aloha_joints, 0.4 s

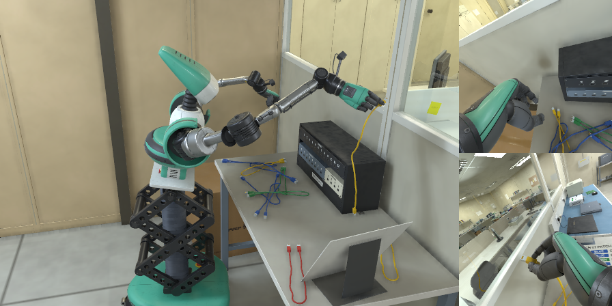R joints 133 42 -97 66 -129 69 -57, 733 -354 1326, 87 17 -46, 22 -97 5, 1, tips 16 36 124, 16 59 125, 7 45 63, -10 43 56, -22 42 51. L joints 125 83 -95 122 -111 87 -98, 491 346 1056, 14 -17 -98, -76 -65 0, 14, tips 15 -26 125, 15 -67 126, 7 -43 74, -10 -40 66, -21 -39 60. Torso joints 210. Base. Camera 117 -1755 1776, 6 91 -41, 100 -7 0
[2.180, 1.446, -1.659, 2.134, -1.938, 1.524, -1.715, 0.15, 0.015, -0.026, 0.125, 0.015, -0.067, 0.126, 0.007, -0.043, 0.074, -0.010, -0.040, 0.066, -0.021, -0.039, 0.060, 2.325, 0.733, -1.686, 1.159, -2.244, 1.211, -0.993, 0.01, 0.016, 0.036, 0.124, 0.016, 0.059, 0.125, 0.007, 0.045, 0.063, -0.010, 0.043, 0.056, -0.022, 0.042, 0.051, 0.210, 0.000, 0.000, 0.000]

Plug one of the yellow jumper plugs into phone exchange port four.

[2.179, 1.445, -1.660, 2.133, -1.939, 1.523, -1.714, 0.15, 0.016, -0.026, 0.125, 0.015, -0.067, 0.126, 0.007, -0.044, 0.074, -0.010, -0.040, 0.066, -0.021, -0.039, 0.059, 2.320, 0.986, -1.740, 1.687, -2.310, 1.361, -0.784, 0.00, 0.018, 0.058, 0.115, 0.019, 0.038, 0.116, 0.007, 0.044, 0.063, -0.010, 0.043, 0.056, -0.021, 0.041, 0.051, 0.210, 0.000, 0.000, 0.000]
